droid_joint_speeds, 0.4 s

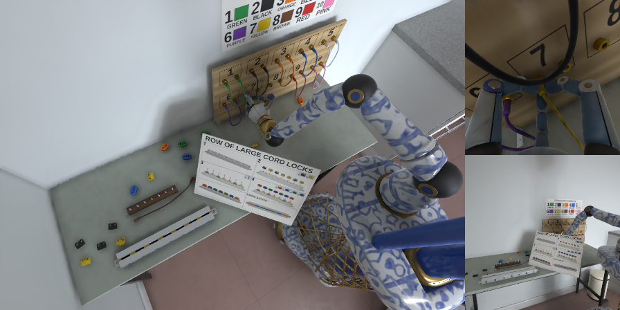R joints -25 68 28 94 -142 74 -66, 638 344 136, 97 3 -25, -19 -55 -81, 11, tips 0 -15 131, 12 7 132, -11 6 131. Torso joints 588. Base. Camera 32 657 1016, 38 -16 -91, -30 -95 4

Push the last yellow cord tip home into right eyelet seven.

[0.03, -0.04, 0.07, 0.23, 0.01, 0.14, 0.07, 0.82, 0.000, -0.009, 0.003, 0.006, 0.002, 0.001, -0.007, 0.005, 0.001, 0.000, -0.001, 0.000, 0.002]
